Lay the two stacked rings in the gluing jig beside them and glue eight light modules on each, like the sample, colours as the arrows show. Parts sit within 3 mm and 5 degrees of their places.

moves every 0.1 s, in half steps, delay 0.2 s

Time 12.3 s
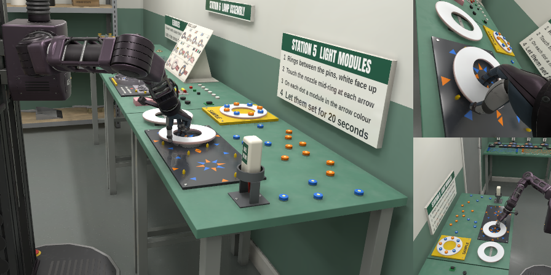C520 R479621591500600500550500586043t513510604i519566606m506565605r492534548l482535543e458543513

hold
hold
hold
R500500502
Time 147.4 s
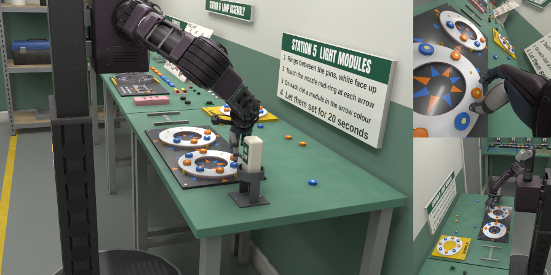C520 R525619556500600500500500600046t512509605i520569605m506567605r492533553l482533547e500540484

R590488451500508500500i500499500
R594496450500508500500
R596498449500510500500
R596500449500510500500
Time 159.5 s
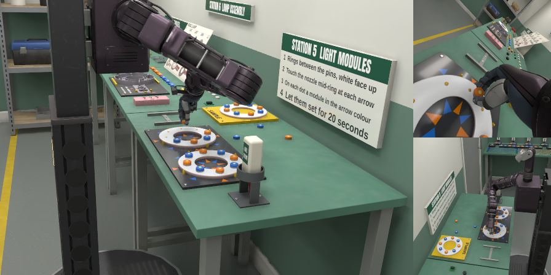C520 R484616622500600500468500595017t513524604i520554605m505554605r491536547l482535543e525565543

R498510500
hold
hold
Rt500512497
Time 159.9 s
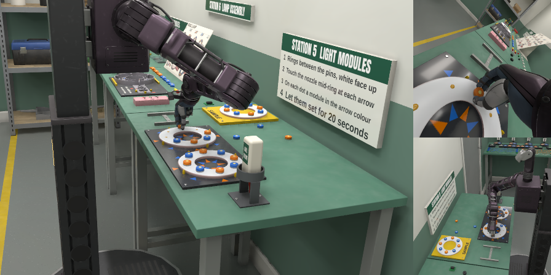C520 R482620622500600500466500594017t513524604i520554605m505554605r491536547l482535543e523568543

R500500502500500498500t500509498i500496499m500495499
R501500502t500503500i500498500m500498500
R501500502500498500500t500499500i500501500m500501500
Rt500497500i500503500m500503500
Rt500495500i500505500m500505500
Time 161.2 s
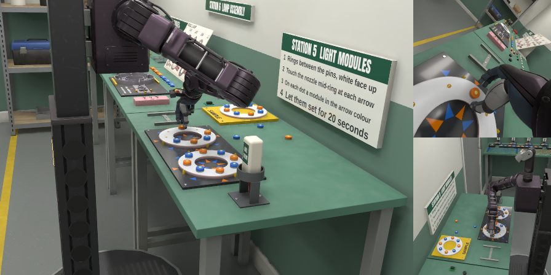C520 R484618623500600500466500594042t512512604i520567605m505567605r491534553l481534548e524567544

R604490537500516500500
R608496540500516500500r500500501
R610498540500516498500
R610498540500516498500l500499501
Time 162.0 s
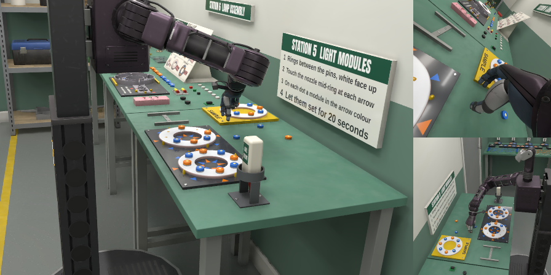C520 R524614637500600500486500599042t512512604i520567605m505567605r491534555l482533550e530554549

R606510537500516498500
R597520533500514498500
R568532524500510498500
R538538515500506498500
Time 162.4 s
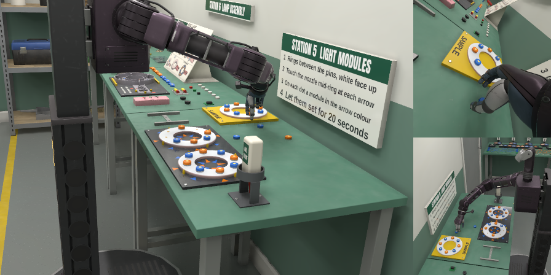C520 R546615644499600500497500600042t512512604i520567605m505567605r491534555l482533550e530554559

R513528507
R501512502
hold
hold
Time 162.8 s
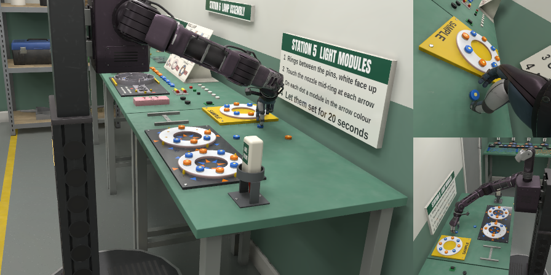C520 R554621647500600500500500600042t512512604i520567605m505567605r491534555l482533550e526558568

hold
hold
R498498500
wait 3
R496510499t500512500i500488500m500488500
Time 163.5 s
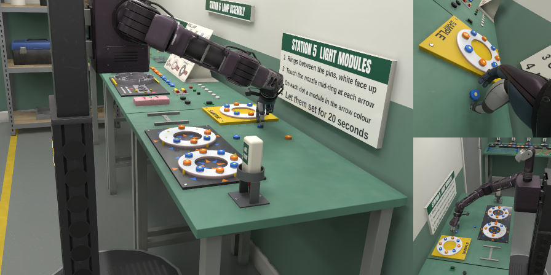C520 R554621647500600500500500600042t512512604i520567605m505567605r491534555l482533550e526558568

R496522499
R498522501t500512500i500488500m500487500
R498512501t500504500
R498504500498502500500t500499500i500499500m500499500
Rt501505498i499498499m500498498l500500499
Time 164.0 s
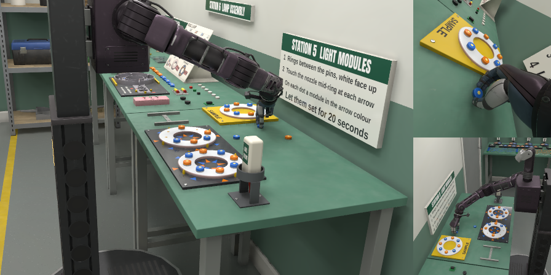C520 R554625647500600500500500600021t512522605i520556605m505556606r491534555l482533550e525560569

Rt501511497i499496499m500496498r500500498l501500498
R498500501t502514496i499495498m500494497
Rt501512497r500500498l501501498
Rt501513497i499493498m499493498r500500498l501500498
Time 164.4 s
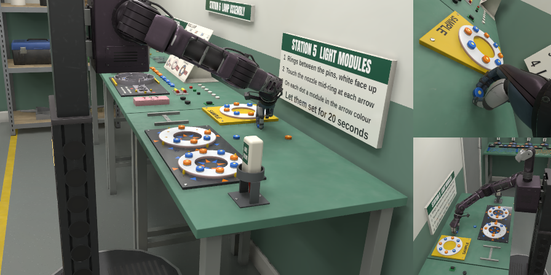C520 R554625647500600500501500600019t513523604i520554605m505554605r491534555l482533549e524560569

Rr500500498
Rm500494498r500500498l500500498
Rr500500498l500500498
R498490501e507490497
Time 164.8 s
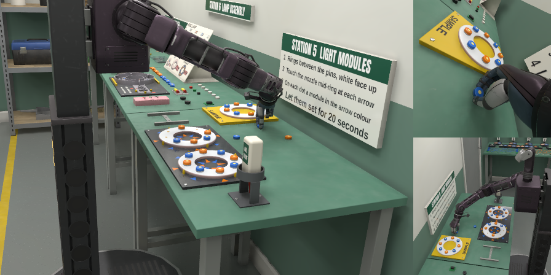C520 R554625647500600500501500600017t513524604i520554605m505553605r491534552l483533547e524560569

R498476501r500500498l500501498e511480490
R487458495e521472474
R466446486e526466453
R440452474r500501498l500501499e527466437
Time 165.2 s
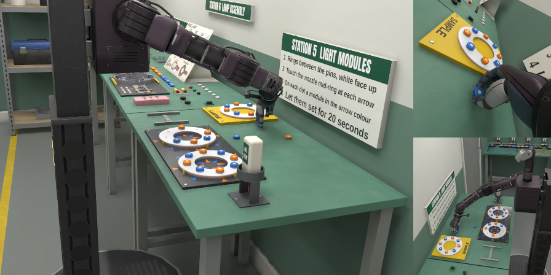C520 R554623647500600500501500600017t513524604i520554605m506554605r492534550l482533545e526559568

R418470464e520474431
R403488459e513486435
R397496457
R397498457
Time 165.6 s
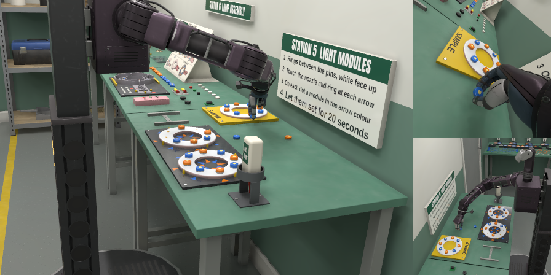C520 R544615642501600500501500600017t513524604i520554605m506554605r492535548l482534543e530552557

R397500459
R399500460
R397500459500498502500
R399500458
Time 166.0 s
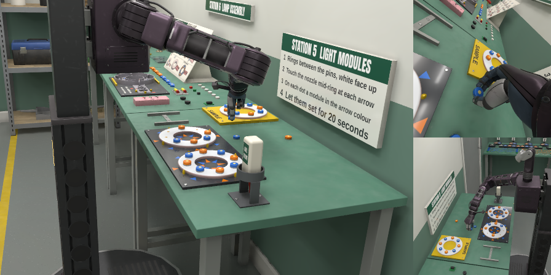C520 R524614633501600500501500600017t513524604i520554605m506554605r492535548l482535543e531554546

R403504459
R420512467
R443524478
R467528490
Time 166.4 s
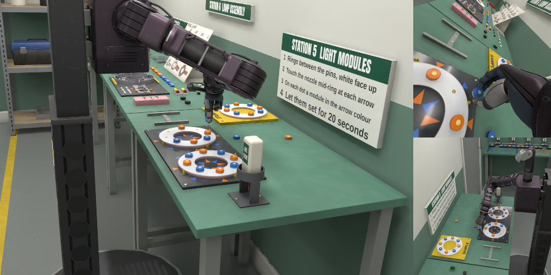C520 R504614625500600500501500600017t513524604i520554605m506554605r492535548l482535543e527561539

R486526497
R498518500
hold
R500502502
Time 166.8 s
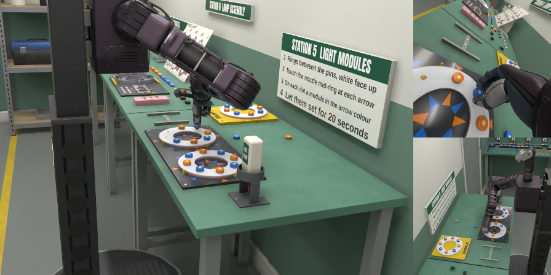C520 R496619621500600500501500600017t513524604i520554605m506554605r492535548l482535543e524567537

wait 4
R500500502
hold
hold
hold
R499502504t500507498i499497499m500497499
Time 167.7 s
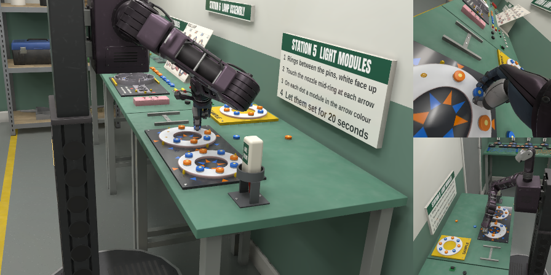C520 R496620622500600500500500600017t513524604i520554605m506554605r492535548l482535543e523567537

Rt499500500i500499500m500499500
Rt500498500i500502500m500502500
Rt500496500i500504500m500504500
Rt500490500i500511500m500512500r500500502l500500501
Rt500489500i500512500m500512500r500498503l500499503
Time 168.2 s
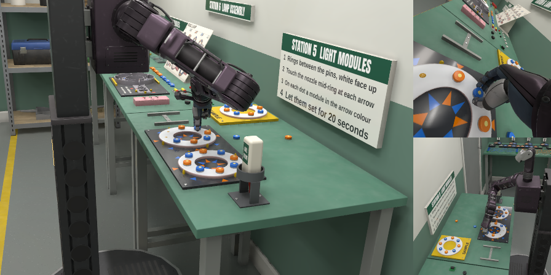C520 R496621622500600500500500600021t512521605i520555605m506555605r492535548l482535543e523567538

R498494501t500493500i500508500m500509500r500499505e506490501
R500488500m500503500r500500503l501499505
R510480500r500499503
R525474500r500500502
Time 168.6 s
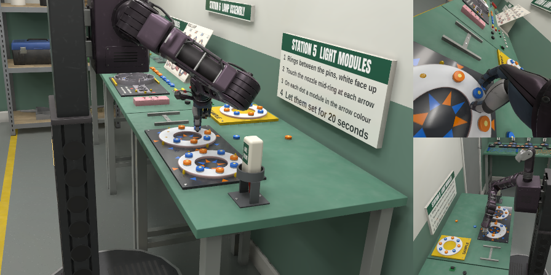C520 R496620622500600500500500600042t512512605i520566605m506567605r492533551l482534546e524567538

R553474500500504500500
R581480498500506500500r500500501l500500501
R599488499500506500500r500500501
R603494498500506500500r500500501
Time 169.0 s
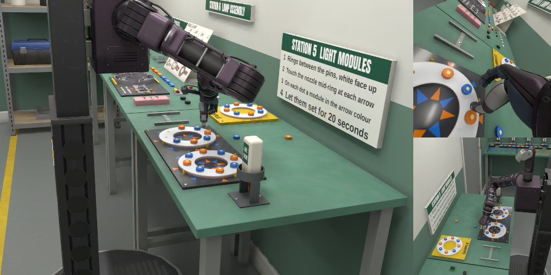C520 R504615621500600500502500600042t512512604i520566605m506567605r492533554l482533549e526562537

R606498496500508498500
R608498497500508498500
R608498497500508500500r500500501e513464505
R608500497500508500500e512468511
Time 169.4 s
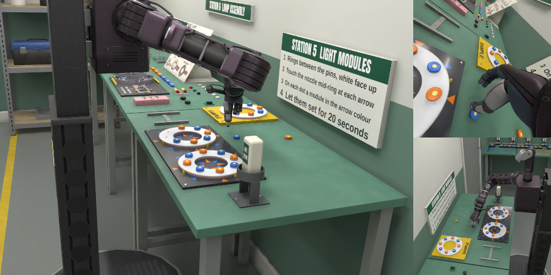C520 R525614620500600500507500600042t512512604i520566605m506567605r492533555l482533550e529554533

R606500496500508498500
R606498496500506498500
R606500496500506500500
R605502498500508500500
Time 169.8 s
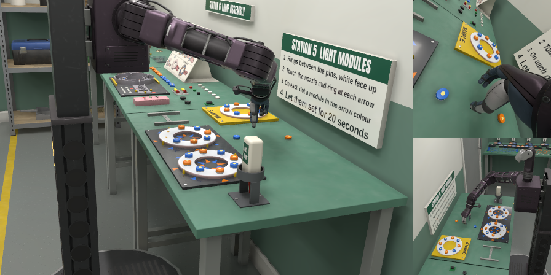C520 R547614620500600500512500599042t512512604i520566605m506567605r492533556l482533550e531548535

R599512497500508498500
R589522496499506498500
R563534496
R535536500500502498500
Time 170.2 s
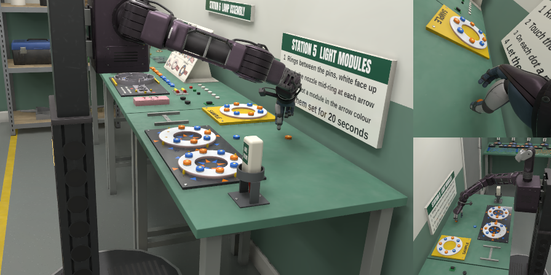C520 R568616619499600500517500599042t512512604i520566605m506567605r492533556l482533550e532550542

R512524501
hold
hold
hold
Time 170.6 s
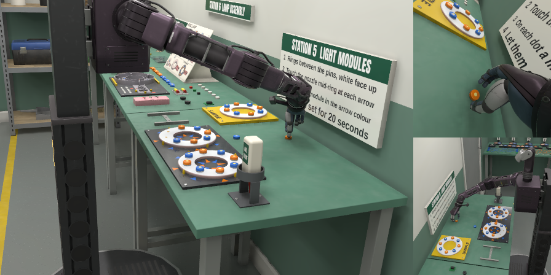C520 R575621618500600501518499598042t512512604i520566605m506567605r492533556l482533550e530556550

hold
hold
R496498499
hold
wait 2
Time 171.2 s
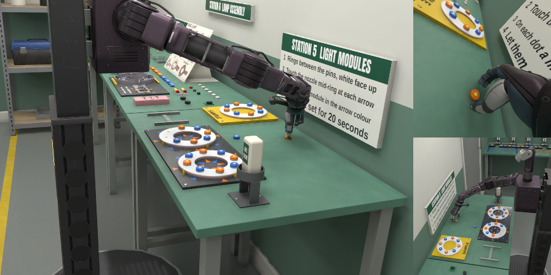C520 R575621618500600500518500598042t512512604i520566605m506567605r492533556l482533550e530556550

R498510501t500512500i500488500m500488500
R498522501
R498522501t500512500i500488500m500487500
R498512501t500504500
Rt501500500i500499500m500499500
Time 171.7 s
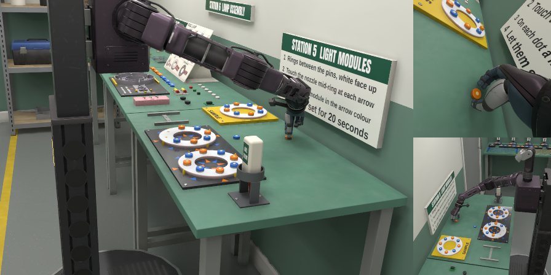C520 R575624618500600500518500598026t512519605i520558605m506559606r492533556l482533550e529557551

Rt501505498i499498499m499498498r500501499
Rt501511497i499496499m499496498r500500498l500500498
Rt501514496i499495498m499494497r500500497
hold
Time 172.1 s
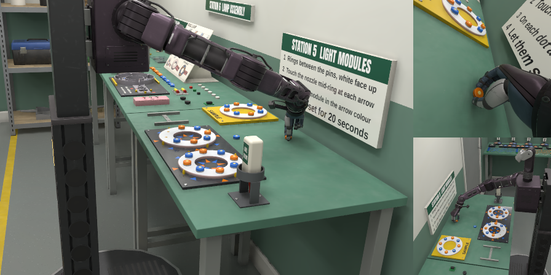C520 R575625618500600500518499598020t513522605i520554605m506554606r492533555l482533550e529558552

Ri499494498m500493498r500500498l501500498
Rr500500498
Rr500500498l501500498
Rm500494498r500500498l500500498
R498490501
R498472501r500500498l500500498
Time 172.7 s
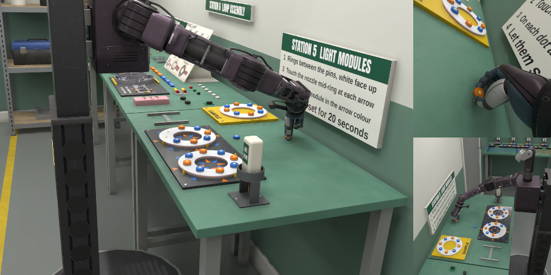C520 R575625618500600500518500598017t513524604i520553605m505553605r492533551l483533546e529558552

R482454498498496500500
R454444493500486500500e516460448
R423454486500474500500e511460435
R399472482500466502500t500513497r500501499l500501499e501478434
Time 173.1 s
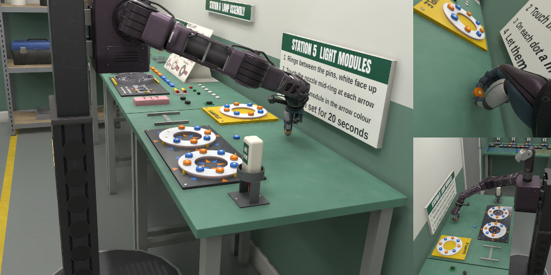C520 R573619618501600500516500599017t513524604i520553605m505554605r492533549l482533544e530555549

R385488481500462502500e495490441
R383496481500462502500
R383500481500460502500
R381500480500460502500r499501499l500501499
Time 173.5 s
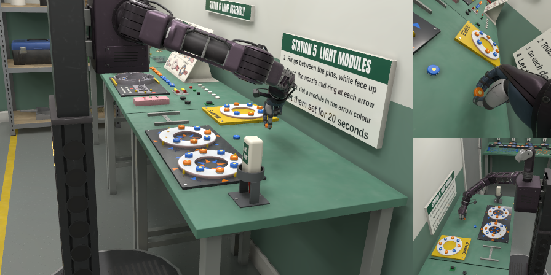C520 R554614614500600500493500600017t512524604i520553605m505554605r492534548l482534543e531549536

R379500480500460500500e493498470
R381500480500460500500e495498478
R381500480500460502500e495500485
R383500481500460502500r500501500
